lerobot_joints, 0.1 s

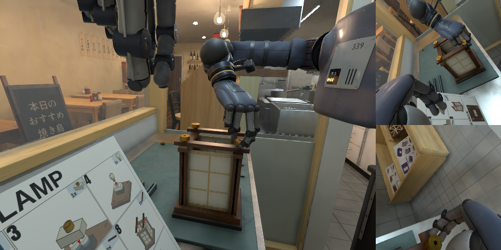R joints 92 17 -97 101 115 -54 -43, 382 86 240, 0 0 -100, -47 88 0, 17, tips 14 29 125, 24 61 125, 7 61 126, -10 42 56, -22 41 51. L joints 89 60 -65 72 119 -102 -69, 521 369 384, 0 0 -100, 0 100 0, 20, tips 15 -29 124, 24 -65 125, 6 -64 125, -10 -40 66, -21 -39 60. Torso joints 760. Base. Camera 482 520 380, 4 -97 -24, -100 -5 2
{"right_j1.pos": 92.2, "right_j2.pos": 17.0, "right_j3.pos": -97.0, "right_j4.pos": 101.1, "right_j5.pos": 115.4, "right_j6.pos": -54.3, "right_j7.pos": -43.2, "right_grip.pos": 18, "right_thumb_x.pos": 13.9, "right_thumb_y.pos": 29.1, "right_thumb_z.pos": 124.6, "right_index_x.pos": 24.4, "right_index_y.pos": 61.3, "right_index_z.pos": 125.4, "right_middle_x.pos": 6.8, "right_middle_y.pos": 60.6, "right_middle_z.pos": 125.7, "right_ring_x.pos": -10.2, "right_ring_y.pos": 42.2, "right_ring_z.pos": 56.3, "right_little_x.pos": -21.9, "right_little_y.pos": 41.5, "right_little_z.pos": 51.1, "left_j1.pos": 88.7, "left_j2.pos": 60.4, "left_j3.pos": -65.3, "left_j4.pos": 71.9, "left_j5.pos": 119.1, "left_j6.pos": -102.1, "left_j7.pos": -69.0, "left_grip.pos": 21, "left_thumb_x.pos": 14.8, "left_thumb_y.pos": -29.2, "left_thumb_z.pos": 124.1, "left_index_x.pos": 23.6, "left_index_y.pos": -64.6, "left_index_z.pos": 125.2, "left_middle_x.pos": 6.5, "left_middle_y.pos": -64.2, "left_middle_z.pos": 125.1, "left_ring_x.pos": -9.8, "left_ring_y.pos": -40.3, "left_ring_z.pos": 66.1, "left_little_x.pos": -21.4, "left_little_y.pos": -39.1, "left_little_z.pos": 59.6, "t1.pos": 759.9, "forward.pos": 0.0, "left.pos": 0.0, "turn_left.pos": 0.0}

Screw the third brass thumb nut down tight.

{"right_j1.pos": 99.1, "right_j2.pos": 19.2, "right_j3.pos": -104.4, "right_j4.pos": 109.6, "right_j5.pos": 103.9, "right_j6.pos": -40.3, "right_j7.pos": -15.5, "right_grip.pos": 2, "right_thumb_x.pos": 17.1, "right_thumb_y.pos": 44.5, "right_thumb_z.pos": 120.4, "right_index_x.pos": 22.5, "right_index_y.pos": 53.4, "right_index_z.pos": 122.9, "right_middle_x.pos": 6.3, "right_middle_y.pos": 53.9, "right_middle_z.pos": 123.0, "right_ring_x.pos": -10.2, "right_ring_y.pos": 43.1, "right_ring_z.pos": 55.9, "right_little_x.pos": -21.4, "right_little_y.pos": 41.3, "right_little_z.pos": 51.1, "left_j1.pos": 88.6, "left_j2.pos": 60.6, "left_j3.pos": -65.3, "left_j4.pos": 71.9, "left_j5.pos": 119.1, "left_j6.pos": -102.0, "left_j7.pos": -69.2, "left_grip.pos": 21, "left_thumb_x.pos": 14.7, "left_thumb_y.pos": -29.1, "left_thumb_z.pos": 124.5, "left_index_x.pos": 23.3, "left_index_y.pos": -64.5, "left_index_z.pos": 125.7, "left_middle_x.pos": 6.5, "left_middle_y.pos": -64.1, "left_middle_z.pos": 125.1, "left_ring_x.pos": -9.9, "left_ring_y.pos": -40.2, "left_ring_z.pos": 65.3, "left_little_x.pos": -20.8, "left_little_y.pos": -39.2, "left_little_z.pos": 59.1, "t1.pos": 760.4, "forward.pos": -0.1, "left.pos": 0.0, "turn_left.pos": 0.0}
